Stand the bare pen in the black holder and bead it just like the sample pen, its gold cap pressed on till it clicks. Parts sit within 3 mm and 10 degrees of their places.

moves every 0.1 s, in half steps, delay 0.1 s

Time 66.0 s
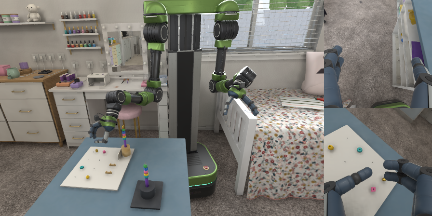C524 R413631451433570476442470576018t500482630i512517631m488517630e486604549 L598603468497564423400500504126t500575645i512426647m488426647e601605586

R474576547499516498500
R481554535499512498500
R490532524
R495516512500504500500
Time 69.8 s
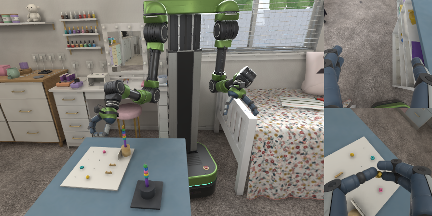C524 R424609435438570465429469563002t500490629i512507630m488512631e480600534 L598603468497564423400500504126t500575645i512426647m488426647e601605586

R598452408502456501500
R605468410502454501500
R611484410502454501500
R614498414502454501500
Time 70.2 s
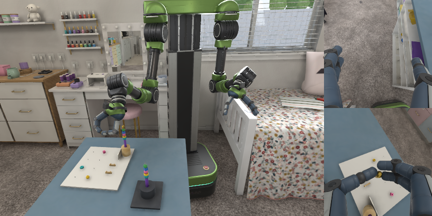C524 R439602419447571453416467544002t500490629i512507630m488512631e480596524 L598603468497564423400500504126t500575645i512426647m488426647e601605586

R615508416502454501500
R615514418501454502500
R615518418501454502500
R617520417501454502500
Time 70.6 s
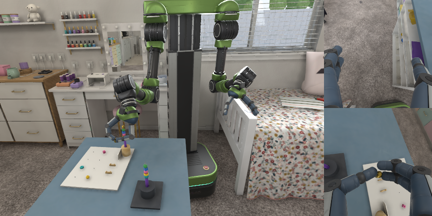C524 R458603405460571442409465521002t500490629i512507630m488512631e483593516 L598603468497564423400500504126t500575645i512426647m488426647e601605586

R612520421501456504500
R607520426501458502500
R592516437501464502500
R573512451501472502500
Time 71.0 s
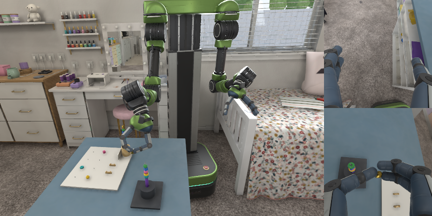C524 R476607391473571435407463498002t500490629i512507630m488512631e486588508 L598603468497564423400500504126t500575645i512426647m488426647e601605586

R549506469500480500500
R528502483
hold
hold
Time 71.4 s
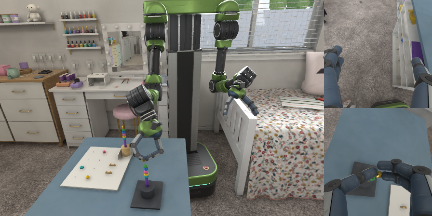C524 R484608386480571432408463488002t500490629i512507630m488512631e488585504 L598603468497564423400500504126t500575645i512426647m488426647e601605586

hold
hold
R498506509499500502500
R498512515
R500516515
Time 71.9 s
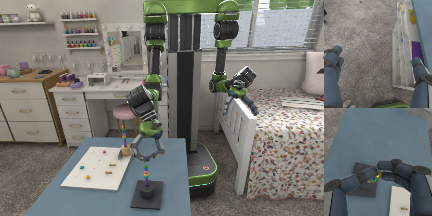C524 R484609386480571432408463488002t500490629i512507630m488512631e488586505 L598603468497564423400500504126t500575645i512426647m488426647e601605586

R501512510
R500512506
R501512504
R501512504
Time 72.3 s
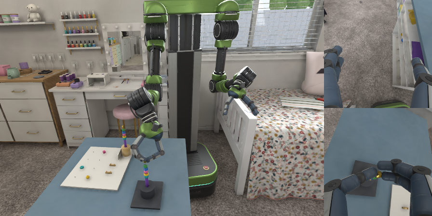C524 R484611387480570432408462488002t500490629i512507630m488512631e488587507 L598603468497564423400500504126t500575645i512426647m488426647e601605586

R501510504
hold
hold
hold
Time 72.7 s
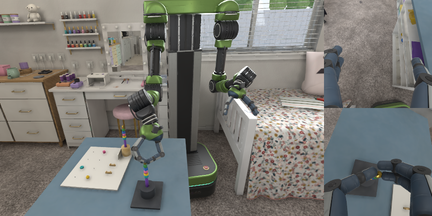C524 R484613388480570432408462488002t500490629i512507630m488512631e488588507 L598603468497564423400500504126t500575645i512426647m488426647e601605586

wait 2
Rt500504498i500497499m500493496
Rt500509495i500494497m500489494
Rt500512492i500492495m500487492
hold
